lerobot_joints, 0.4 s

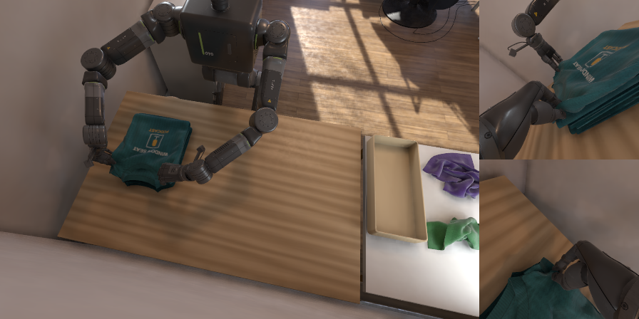R joints 79 44 -84 69 -118 89 -75, 573 -369 92, -4 27 -96, 20 -94 -28, 0, tips 15 37 125, 21 50 126, 7 50 126, -13 47 122, -28 49 109. L joints 68 7 -73 49 115 -50 -70, 568 -106 89, 6 -36 -93, -5 93 -37, 0, tips 15 -41 126, 20 -56 127, 4 -55 127, -13 -48 122, -28 -49 109. Torso joints 312. Base. Camera 840 287 1070, -39 -11 -92, -24 97 -1
{"right_j1.pos": 79.2, "right_j2.pos": 43.9, "right_j3.pos": -83.6, "right_j4.pos": 69.2, "right_j5.pos": -118.2, "right_j6.pos": 89.2, "right_j7.pos": -75.1, "right_grip.pos": 0, "right_thumb_x.pos": 14.8, "right_thumb_y.pos": 36.5, "right_thumb_z.pos": 124.8, "right_index_x.pos": 21.1, "right_index_y.pos": 50.0, "right_index_z.pos": 125.5, "right_middle_x.pos": 7.5, "right_middle_y.pos": 49.7, "right_middle_z.pos": 126.4, "right_ring_x.pos": -13.0, "right_ring_y.pos": 46.7, "right_ring_z.pos": 121.6, "right_little_x.pos": -27.8, "right_little_y.pos": 49.2, "right_little_z.pos": 109.1, "left_j1.pos": 68.4, "left_j2.pos": 6.8, "left_j3.pos": -72.6, "left_j4.pos": 49.1, "left_j5.pos": 115.4, "left_j6.pos": -49.7, "left_j7.pos": -69.7, "left_grip.pos": 0, "left_thumb_x.pos": 14.9, "left_thumb_y.pos": -40.9, "left_thumb_z.pos": 125.9, "left_index_x.pos": 20.5, "left_index_y.pos": -56.1, "left_index_z.pos": 127.0, "left_middle_x.pos": 3.6, "left_middle_y.pos": -55.2, "left_middle_z.pos": 127.4, "left_ring_x.pos": -12.7, "left_ring_y.pos": -47.6, "left_ring_z.pos": 122.3, "left_little_x.pos": -27.9, "left_little_y.pos": -49.3, "left_little_z.pos": 109.3, "t1.pos": 312.0, "forward.pos": 0.0, "left.pos": 0.0, "turn_left.pos": 0.0}

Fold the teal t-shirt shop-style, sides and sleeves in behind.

{"right_j1.pos": 78.4, "right_j2.pos": 46.2, "right_j3.pos": -80.5, "right_j4.pos": 67.6, "right_j5.pos": -113.2, "right_j6.pos": 86.8, "right_j7.pos": -77.8, "right_grip.pos": 0, "right_thumb_x.pos": 19.7, "right_thumb_y.pos": 74.8, "right_thumb_z.pos": 105.1, "right_index_x.pos": 18.7, "right_index_y.pos": 27.0, "right_index_z.pos": 114.6, "right_middle_x.pos": 4.7, "right_middle_y.pos": 37.5, "right_middle_z.pos": 120.1, "right_ring_x.pos": -13.0, "right_ring_y.pos": 46.5, "right_ring_z.pos": 121.5, "right_little_x.pos": -27.5, "right_little_y.pos": 49.9, "right_little_z.pos": 109.0, "left_j1.pos": 64.4, "left_j2.pos": 7.3, "left_j3.pos": -66.9, "left_j4.pos": 48.9, "left_j5.pos": 119.0, "left_j6.pos": -49.8, "left_j7.pos": -77.9, "left_grip.pos": 0, "left_thumb_x.pos": 20.1, "left_thumb_y.pos": -84.0, "left_thumb_z.pos": 103.2, "left_index_x.pos": 19.3, "left_index_y.pos": -31.2, "left_index_z.pos": 115.6, "left_middle_x.pos": 4.9, "left_middle_y.pos": -40.5, "left_middle_z.pos": 119.7, "left_ring_x.pos": -12.5, "left_ring_y.pos": -46.8, "left_ring_z.pos": 121.9, "left_little_x.pos": -27.8, "left_little_y.pos": -49.8, "left_little_z.pos": 109.3, "t1.pos": 312.0, "forward.pos": -0.2, "left.pos": -0.1, "turn_left.pos": 0.0}
